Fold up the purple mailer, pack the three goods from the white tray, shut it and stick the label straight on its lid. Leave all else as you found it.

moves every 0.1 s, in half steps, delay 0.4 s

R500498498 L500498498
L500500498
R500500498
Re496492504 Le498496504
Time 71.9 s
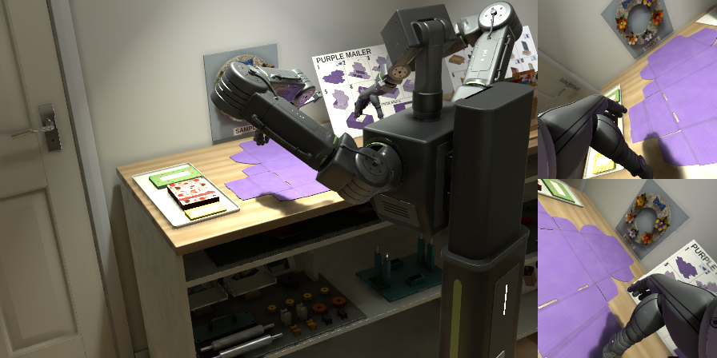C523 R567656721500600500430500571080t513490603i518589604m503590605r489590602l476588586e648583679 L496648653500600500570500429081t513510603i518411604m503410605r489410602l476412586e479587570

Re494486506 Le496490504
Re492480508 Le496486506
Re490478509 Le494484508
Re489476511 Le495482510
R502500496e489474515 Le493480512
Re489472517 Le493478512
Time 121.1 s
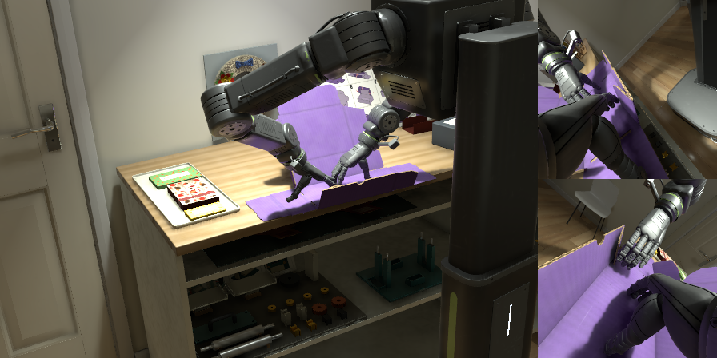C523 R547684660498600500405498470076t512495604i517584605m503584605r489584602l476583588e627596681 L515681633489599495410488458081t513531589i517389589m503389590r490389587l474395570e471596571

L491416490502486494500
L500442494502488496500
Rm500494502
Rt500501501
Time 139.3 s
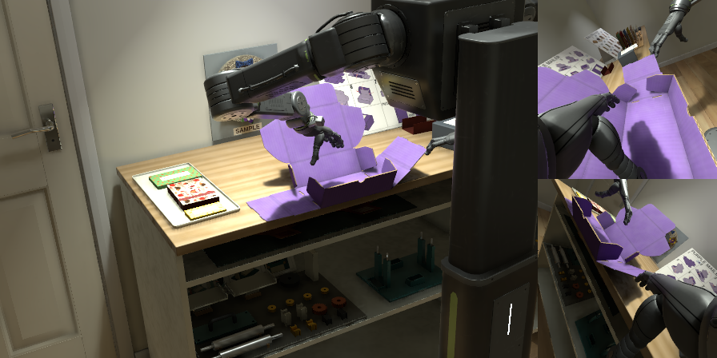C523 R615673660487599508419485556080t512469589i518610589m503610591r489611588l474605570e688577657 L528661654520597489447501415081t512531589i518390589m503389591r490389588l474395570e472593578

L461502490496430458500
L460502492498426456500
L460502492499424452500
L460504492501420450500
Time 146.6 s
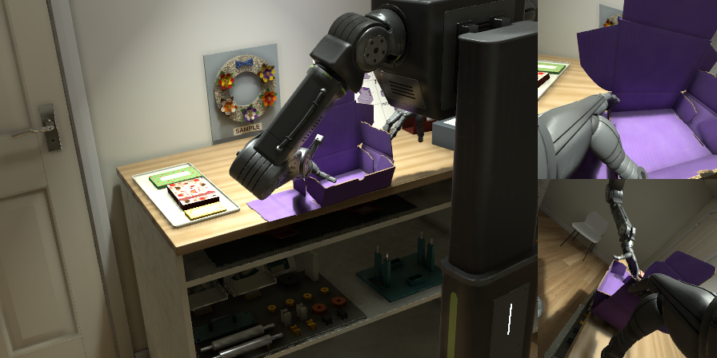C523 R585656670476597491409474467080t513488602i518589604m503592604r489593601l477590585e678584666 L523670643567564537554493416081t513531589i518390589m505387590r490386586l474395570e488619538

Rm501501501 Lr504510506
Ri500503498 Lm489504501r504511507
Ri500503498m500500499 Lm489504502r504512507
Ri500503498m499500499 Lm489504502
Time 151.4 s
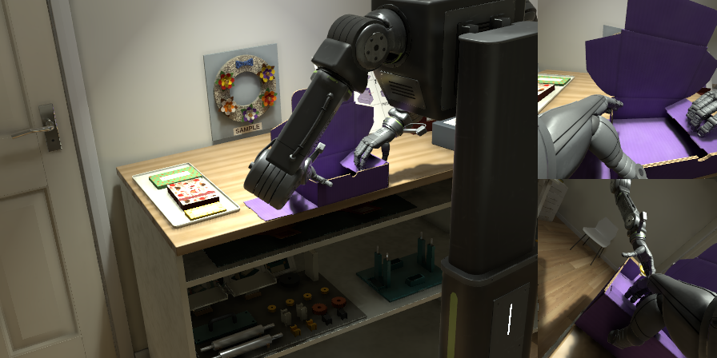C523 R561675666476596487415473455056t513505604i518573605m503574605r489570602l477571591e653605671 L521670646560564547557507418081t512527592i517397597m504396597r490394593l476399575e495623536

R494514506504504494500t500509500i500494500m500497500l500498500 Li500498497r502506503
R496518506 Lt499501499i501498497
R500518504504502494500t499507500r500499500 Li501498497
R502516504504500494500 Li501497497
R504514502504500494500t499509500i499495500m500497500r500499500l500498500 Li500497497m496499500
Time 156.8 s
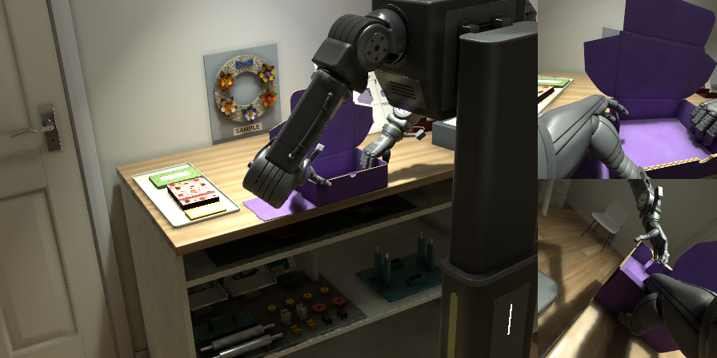C523 R564682670491599495411489455003t513532603i518548605m504549604r490550601l477550591e650603673 L520670646560564548556509418081t513523596i517418605m507401601r488412601l476417588e494623536

R500480500t500498499i500504499m500504500r500504500l500504500
R500460502t500489501i501511500m500512501r500510501l500509500
R498438504t500483501i501516500m500517501r500511501l500511501
R500424506t500487501i502515499m500515500r500511501l500511500
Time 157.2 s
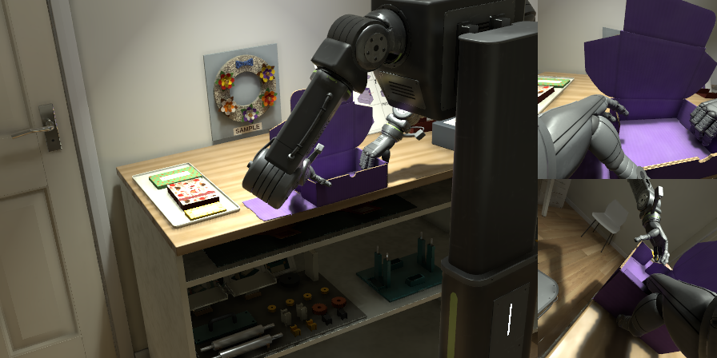C523 R564683670491599495411490455010t512529603i516551605m504551604r490552601l477552591e650603673 L520670646560564548556509418081t513523596i517418605m507401601r488413601l476417588e494623536

R507422510498500504500i502510499m500505500l500507500
R511430515496500506500t500499500i501500500m500498500r499504500
R511452511496500506500i500496501
R506476506r500499500
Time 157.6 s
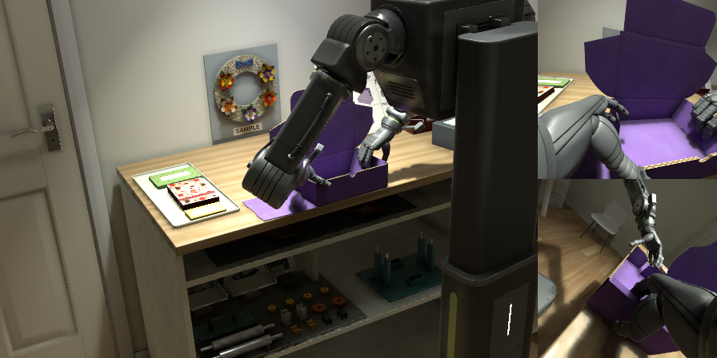C523 R564674671491599496411490455039t512515604i517566605m504567605r490564602l477564592e652598675 L520670646560564548556509418081t513523596i517418605m507401601r488413601l476417588e494623536

hold
hold
hold
hold
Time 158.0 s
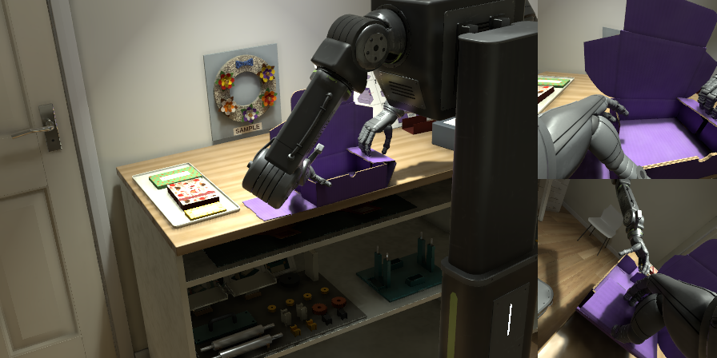C523 R565664673488599494411486456039t512514604i518566605m504565605r489567602l477567592e656594675 L520670646560564548556509418081t513523596i517418605m507402601r488413602l476417588e494623536

hold
R502502500
hold
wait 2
R502502500t500497500i499503500m499503500r500503500l500504500
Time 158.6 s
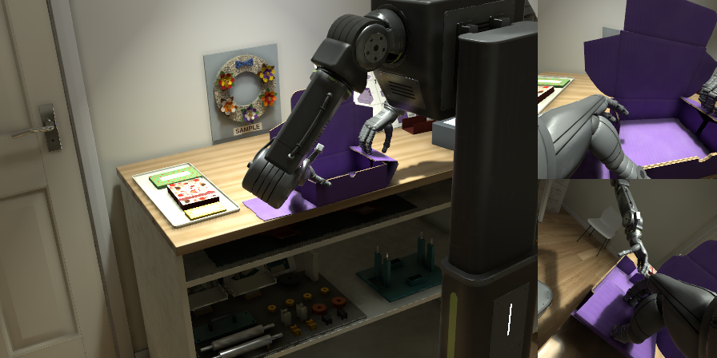C523 R565664673487599494412486456039t512514604i518565605m504565605r490566602l477567592e657594675 L520670646560564548556509418081t513523596i517418605m507402601r488413602l476417588e494622536

R506504502498500502500t500491500i499510500m499509500r500509500l500507500
R508506504498500504500t500487500i499516499m500512500r500513500l500512498
R508506504498500506500i500516499
R508506502497500510500i500507500m500506500
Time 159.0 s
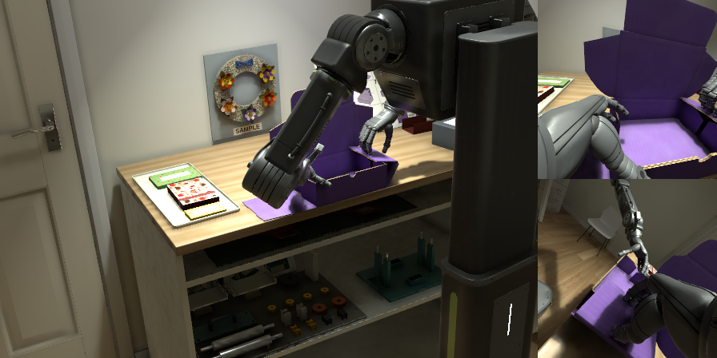C523 R566665673487599494412486456040t512513604i518566605m504566605r490566602l477568592e657594675 L520670646560564548556509418081t513523596i517418605m507402601r488413602l476417588e494622536

R510506499495500512500i501499500
R510508499493500514500m500503500
R512508499491500517500i500497500
R510510499489500521500
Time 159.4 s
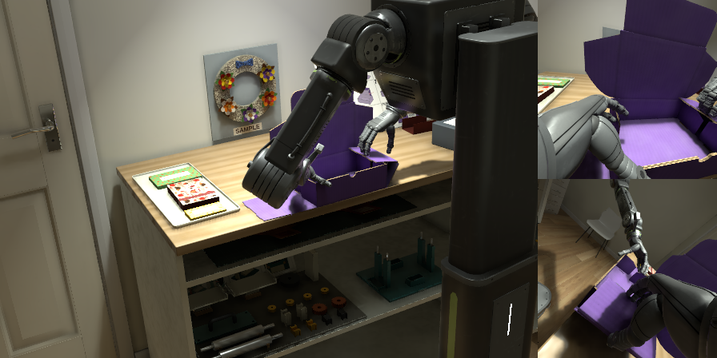C523 R567666674484598492412482456066t512501604i517583605m504577605r490579603l477579590e658595674 L520670646560564548556509418081t513523596i517418605m507402601r488413602l476417588e494622536

R508512500489500525500
R506512498487500527500m500499500
R502512496485500529500e499536476
R498512494485500529500
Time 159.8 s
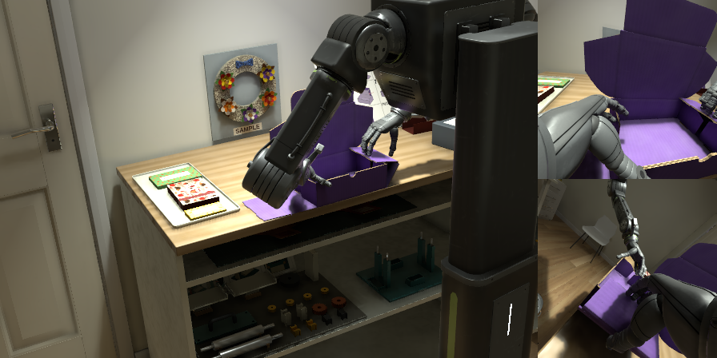C523 R568667674475596487414472457066t512500604i517579605m503580605r490579602l477580590e661599671 L520670646560564548556509418081t513523596i517418605m507402601r488413602l476417588e494622536

R496512494485500529500m500498500
R491510490489500523500
R487506491m500499501
R483504487500500500500
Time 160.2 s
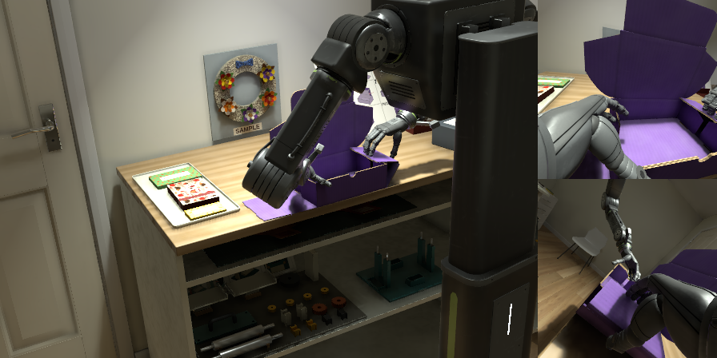C523 R568669673460589479421455460066t512500604i517578605m503579605r490579602l477580590e661605666 L520670646560564548556509418081t513523596i517418605m507402601r488413602l476417588e494622536

R479502485506500492500
R477504483507500486500
R475504483509500481500
R475506483511500479500t501501500
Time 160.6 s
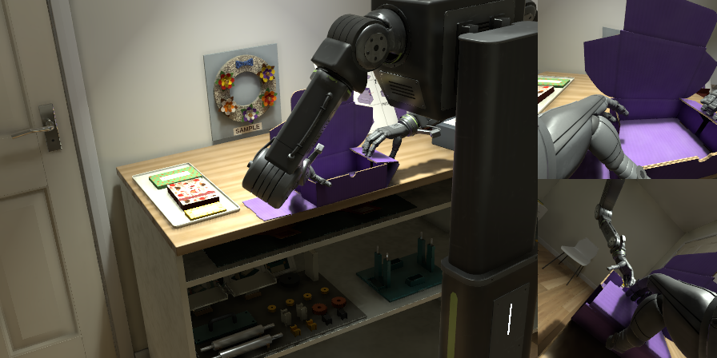C523 R566670672451584475425445462065t512500604i517578605m503578606r490579602l477580590e659609664 L520670646560564548556509418081t513523596i517418605m507402601r488413602l476417588e494622536

R477508485511500479500m500500499
R481510487511500481500
R483512489511500481500t501501501
R487514491509500481500e475480525
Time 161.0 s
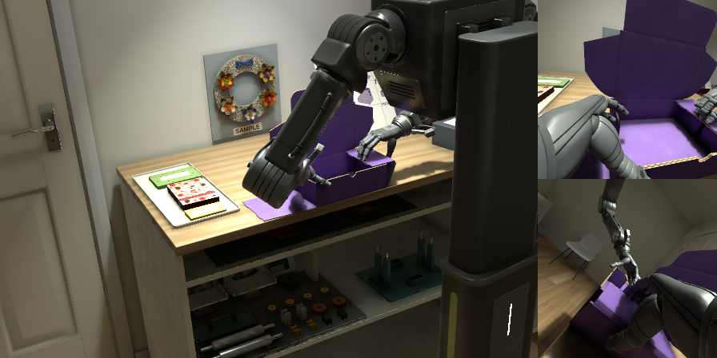C523 R562672669460589479420455460066t512500604i517578605m503578606r490579602l477580590e657607667 L520670646560564548556509418081t513523596i517418605m507402601r488413602l476417588e494622536

R492516492509500483500t500504501
R496512496i501498501
R498508496504500494500t500506501i501497501
R498504498t500506501
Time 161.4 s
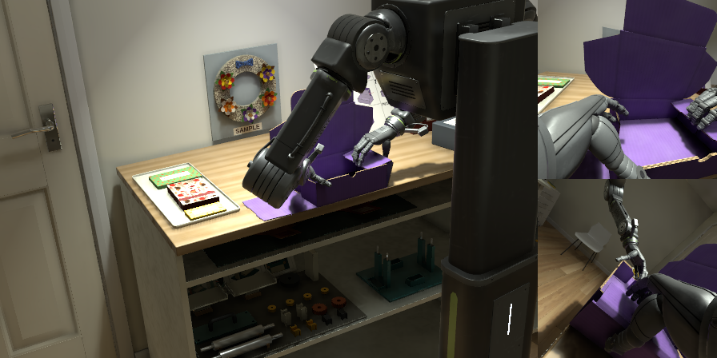C523 R560674668470594485416467457070t513497604i517580605m503578605r490579602l477580590e654605670 L520670646560564548556509417081t513523596i517418605m507402601r488413602l476417588e494622536

Rt500506501i500496501
Rt500506501m500498501r500496500l500496502
Rt500511501i499494501m500497501r500494500l500495502
Rt500517501i499491501m500495500
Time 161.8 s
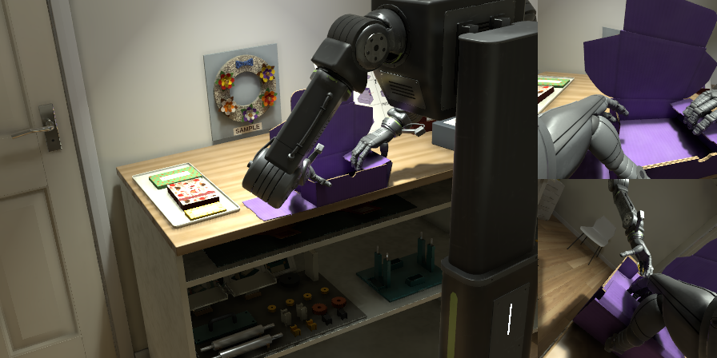C523 R560675668475596488414472457068t513498604i518580605m503578605r490579602l477580590e652603672 L520670646560564548556509417081t513523596i517418605m507402601r488413602l476417588e494622536

Rt500519500i499490500r500499500
Rt500517500r500499500
Rt500513501i500493501m500499500
Rt500509501i500495501m500501500r500499500
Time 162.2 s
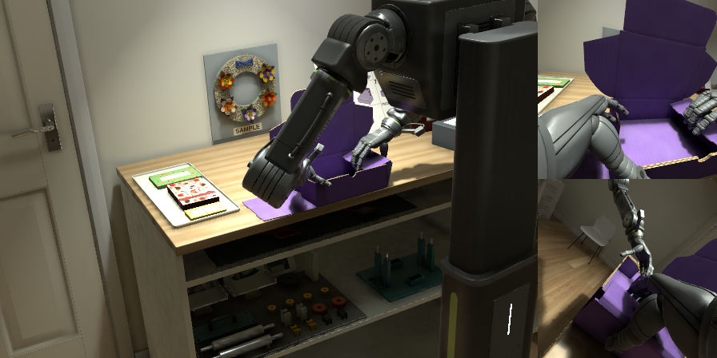C523 R560675668475596488414473457065t513500605i518579606m503576606r490576602l477575592e652603672 L520670646560564548556509417081t513523596i517418605m507402601r488413602l476417588e494622536

R498498496t500513501i500493501m500499500r500498500
R496490494498500502500t501528498i500485500m500495499r500497500
R494480492t503543492i500476499m500490499r500495500
R494476494498500504500t503545491i500475499m500490499r500494500
R494474496t503545489i499474498m500489498l500498500
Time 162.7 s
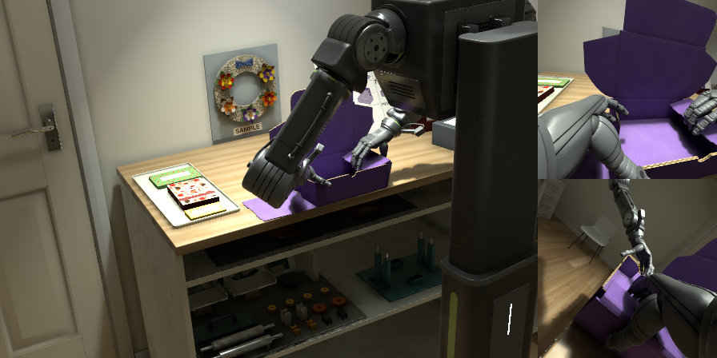C523 R560675668476596488414473456064t513500605i518579605m503575605r490577602l477575592e652603672 L520670646560564548556509417081t513523596i517418605m507402601r488413602l476417588e494622536

R498476498r500494500
R502478500i499475498
R504482500m500490498
R504488500
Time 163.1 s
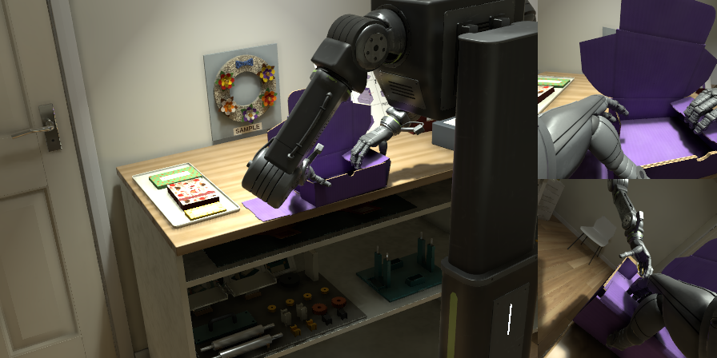C523 R559673667475596488414472457061t513502605i518578606m503574605r489576602l477575592e652602673 L520670646560564548556509417081t513523596i517418605m507401601r488413602l476417588e494622536

R504498500
R504506500
R502510498
R502512498t503543491i500476498
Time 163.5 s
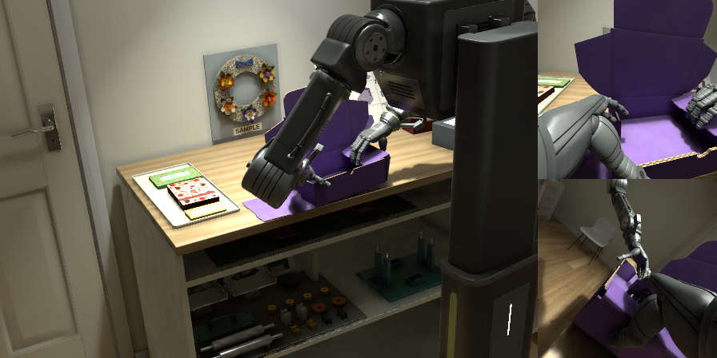C523 R559670667476596488414473456061t512502604i518578605m503574605r489576602l477573592e653600674 L520670646560564548556509418081t513523596i517418605m507401601r489414602l476417588e494622536

R500514498500500502500t503541492i500477499m500491499
R500518498500500500500t503539493i499478499m500492499
R500522498502500498500t502538493i499479499m500493499
R500522498t502536494i499480499m500494499
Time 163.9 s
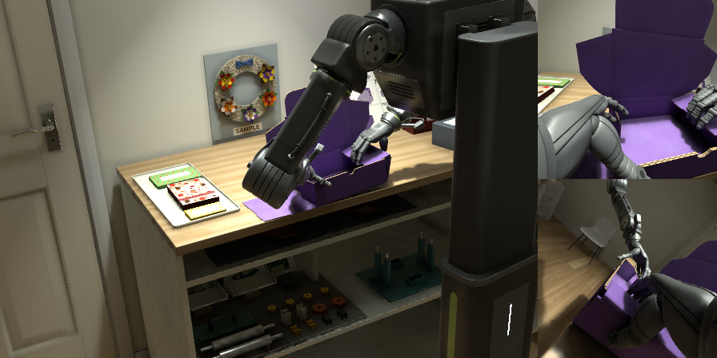C523 R560672668475596487414472456060t512502604i518578605m503573605r489576602l477573592e653601673 L520670646560564548556509418081t513523596i517418605m507401601r488414602l476417588e494623536

R500516498502500498500t502533495i500481499m500496499l500498500
Rt501530496i500483500m500497500
Rt501526497i500486500m500499500
Rt501523499i500488501m500500501r501497500l499498501
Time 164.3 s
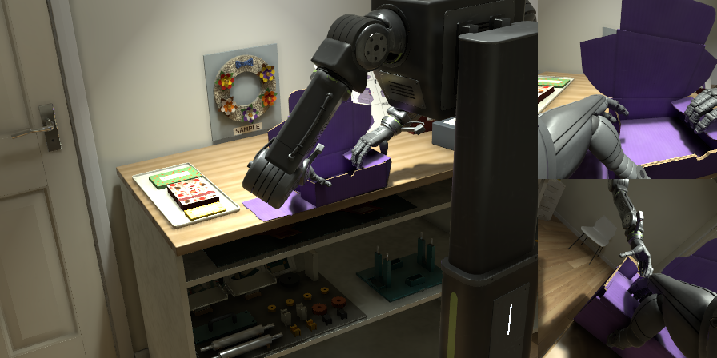C523 R560675668476596488414473456059t513503604i517577605m503571605r489574602l477573592e652603672 L520671646560564548556509418081t513523596i517418605m507402601r488414602l476417588e494623536

Rt500520499i500489501
Rt500517500i500490501r500498500
R498504496t500508500i500495500r500499500l500499500
R496498494498500500500t500500499i500499500m500500499r499500500l500500499
